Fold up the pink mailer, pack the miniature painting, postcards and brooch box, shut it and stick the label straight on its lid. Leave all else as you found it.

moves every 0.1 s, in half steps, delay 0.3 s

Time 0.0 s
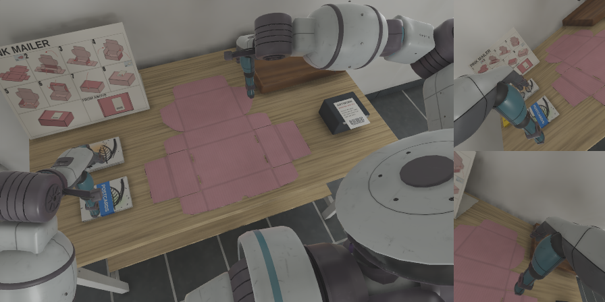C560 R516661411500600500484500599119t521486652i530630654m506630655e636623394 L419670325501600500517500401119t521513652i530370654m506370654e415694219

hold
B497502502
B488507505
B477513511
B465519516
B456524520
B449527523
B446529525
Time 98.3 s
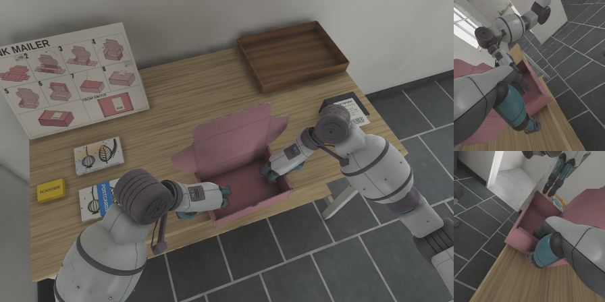C560 R543710354499599510406503466004t521556651i530579653m506581652e644696295 L480688314492599514406498466081t521493654i530392655m506391654e409682212

R483502549502502501500t500499500i500501500m500501500 L407500484498500496500
R490500532 L412506507498500496500
R498498510501502503500t500500499i500501500m500501500 L421508530
R502500501t500500499i500501500m500501500 L427512552497500501500
R503500499499500502500t500498500i500503500m500503500 L432514570497500501500
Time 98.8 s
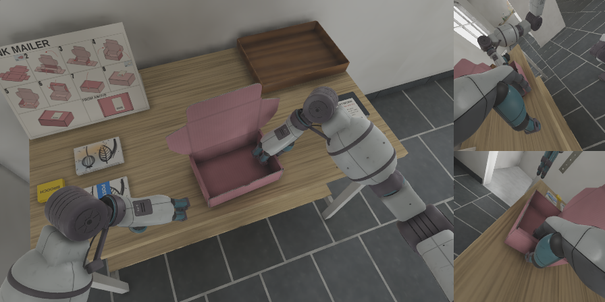C560 R538710369499599510406503467007t521554652i530580653m506582653e635693302 L454687307497599513406502467081t521493654i530392655m506391654e401675196

R503500502499500502500t501490501i500507501m500507501 L434518578
R502494501501500503500t501482502i500508501m500509501 L434518581499500502500
R501470498t500482502m500505501 L434516581
R501442496499500502500t500488501m500501501 L437516580499500502500
R501424496m500498500 L436516582
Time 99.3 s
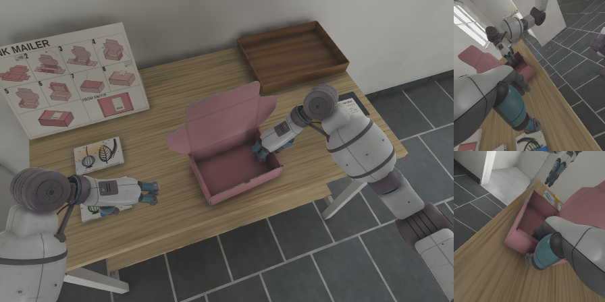C560 R539709370497599510405501468018t521548652i530585654m506587653e636693302 L435690323499599512406503467081t521493654i530392655m506391654e403674210

R502424497i500499500m500498500 L434516581
R519444501t500499500i500498500m500497500 L434516581499500504500
R534470504i500497500 L436516582498500503500
R527490504m500497500 L436516582
Ri500497500m500497500 L436514582
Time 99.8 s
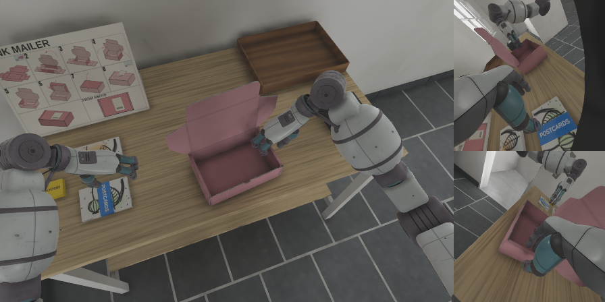C560 R539692369496599510405500467036t521533653i530589654m506589654e636687307 L417695344500599510405504468081t521493654i530392655m506391654e408669231

R500502500m500497500 L438514576
Ri500497500 L444514571
L459510552499500504500
Rm500499500 L485502526
R501500498
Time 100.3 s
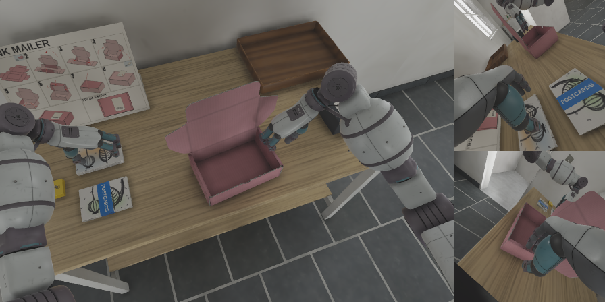C560 R543690369496599510405500467032t521533653i530585654m506585654e638687307 L400699365501600509405504468081t521493654i530392655m506391654e416655257

hold
hold
hold
hold
R501498498
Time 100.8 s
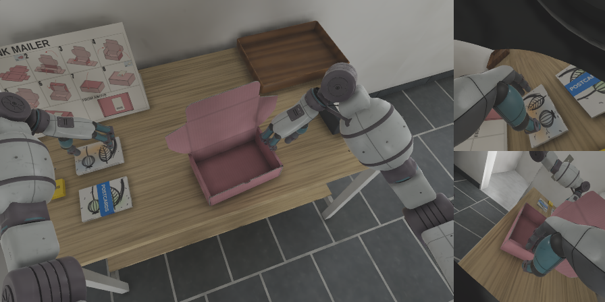C560 R543690369496599509405500467030t521533653i530583654m506584654e638687307 L396699369499600509405502468081t521493654i530392655m506391654e418651262

R501498496
R499498497
hold
hold
hold
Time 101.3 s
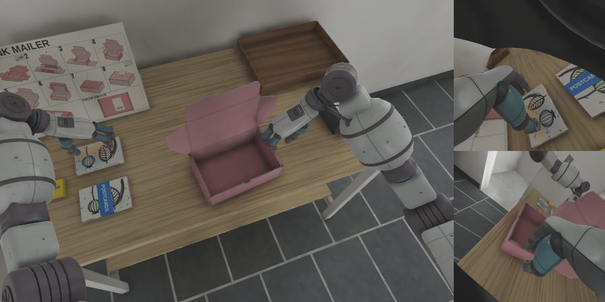C560 R544690369496599509405500467030t521533653i530583654m506584654e639687307 L396700369499600509405502468081t521493654i530392655m506391654e418651262

Lt500504500i500494499m500498500
Lt500519498i500478494m500486497
Lt500536490i500466488m500473492
Lt501540483i500460480m500456481
Lt499534479m500461479
Lt499519485i500481486
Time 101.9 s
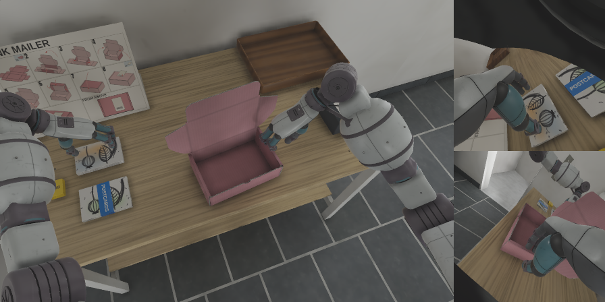C560 R543690369496599509405500467030t521533653i530583654m506584654e639687307 L396700369499600509405502468114t521510652i530372650m506379652e418651262

Lt500508492i500491493
Lt501503496m500497498
hold
hold
L499530497501498498500t500497502i500503503m500503503
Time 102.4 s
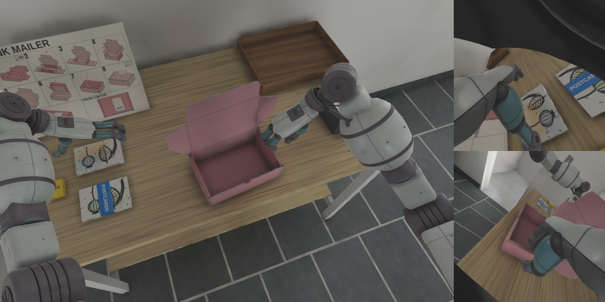C560 R543690369496599509405500467030t521533653i530583654m506584654e639687307 L396700369499600509405502468119t521544631i530340630m506340631e418651262

L498558496502498494500t500494504i500505505m500505505
L498564496m500505505
L500546500502500497500t500495505i500504505m500505505
L503536499t500497505i500502502m500502502
L503528499t500495503i500503502m500502501
L500514500t500500499i500502501m500501501
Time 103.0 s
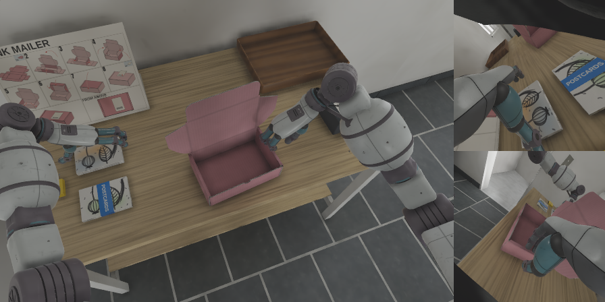C560 R543690369496599509405500467030t521533653i530583654m506584654e639687307 L396710369502600510406505467119t522539633i530345635m506344636e420655262

Lt500498502
Lt500497502i500502501m500501501
Li500502501m500501500
Lt500498501i500502501m500502500
Lm500501500
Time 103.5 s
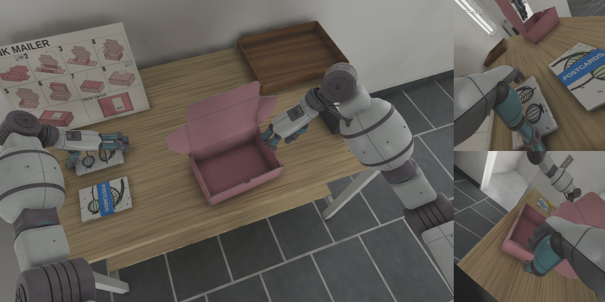C560 R543690369496599509405500467030t521533653i530583654m506584654e639687307 L396715369502599510406505467119t521535638i530349638m506347639e421656262

L500500500499500502500
L500496500499500504500t500501499i500499500m500499500
L502494501499500504500t500504498i500500502m500502503
Li500504505m500505506
Li500508507m500509508
Lt500501499i500511508m500511508
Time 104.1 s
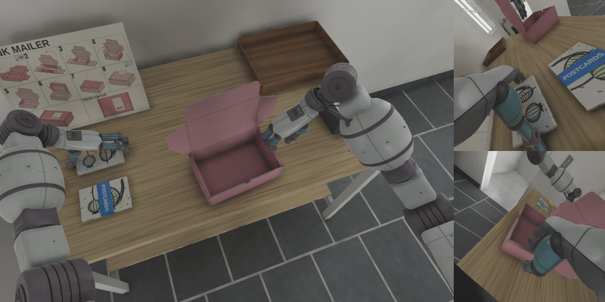C560 R544690369496599509405500467030t521533653i530583654m506584654e639687307 L396714369500600510406503467119t521535638i530349638m506348638e420656262

Li500512507m500511507
Li500502501m500511507
Li500498498m500512506
L497502501499500502500t500498502i500501501m500501500
Lt500495504i500506503m500501499
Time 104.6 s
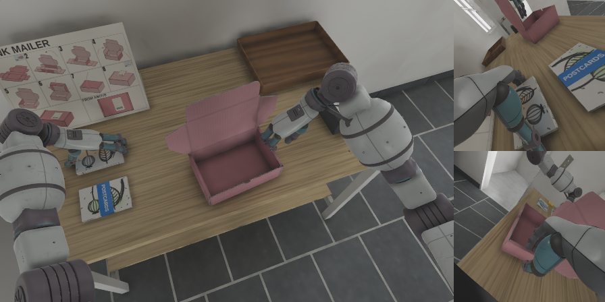C560 R544690369496599509405500467030t521533653i530583654m506584654e639687307 L396714369500600509406503467119t521538636i530361648m506360649e420656262

Lt500494504i500508504m500501498
L500504500t500495503
Lt500497502m500502500
Lt500499501i500502501
hold
